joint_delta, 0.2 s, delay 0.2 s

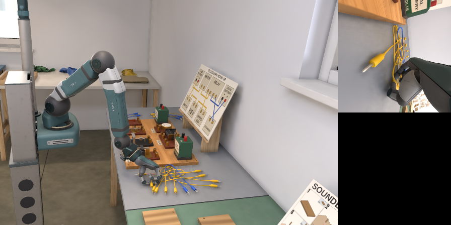R joints 45 41 129 -41 -51, 414 -373 2, -5 -61 -79, 99 -11 2, 1, tips 18 35 106, 19 58 108, 7 43 72. Torso joints 649. Base. Camera -14 -1443 755, 39 86 -33, 92 -39 7

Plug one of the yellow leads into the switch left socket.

R499501499501500499t502516492i502486492m500500496 B500500500
